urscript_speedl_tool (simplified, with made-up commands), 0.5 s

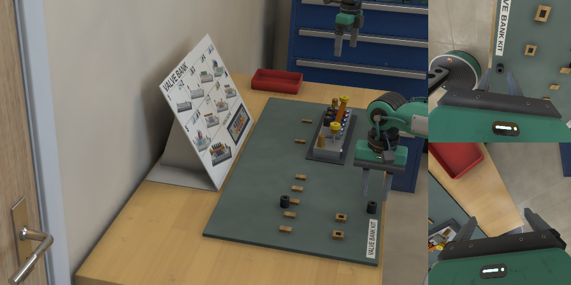R 451 686 2039, 0 100 0, 57 0 82, 110. L 388 775 1268, 0 100 1, -95 0 30, 36. Base. Camera 837, 1 46 89, 100 -2 0

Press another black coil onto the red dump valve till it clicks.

right: speedl(in_tool([0.000, 0.000, 0.000, 0.00, 0.00, 0.00]), a=5)
right: rq_move(0)
left: speedl(in_tool([-0.002, 0.003, 0.041, 0.00, 0.00, 0.00]), a=5)
left: rq_move(172)
set_base([0.000, 0.000, 0.000])
